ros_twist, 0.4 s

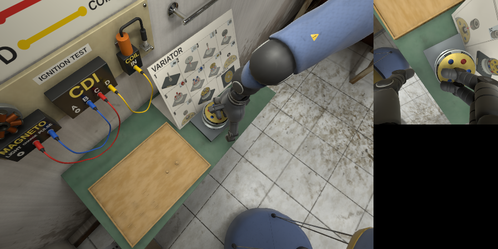R 703 -190 97, 2 0 -100, 81 -59 2, 60, tips 0 -63 178, 15 19 156, -15 20 158. Base. Camera 643 140 750, 22 -32 -92, -77 -64 4

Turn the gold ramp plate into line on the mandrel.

twist: {linear: {x: 0.001, y: 0.000, z: -0.001}, angular: {x: 0.00, y: 0.00, z: -0.54}}
gripper: {position: 0.058}
thumb: {thumb_x: 0.000, thumb_y: 0.002, thumb_z: 0.000}
index: {index_x: 0.000, index_y: 0.000, index_z: 0.000}
middle: {middle_x: 0.000, middle_y: 0.000, middle_z: 0.000}
cmd_vel: {linear: {x: 0.000, y: 0.000}, angular: {z: 0.000}}
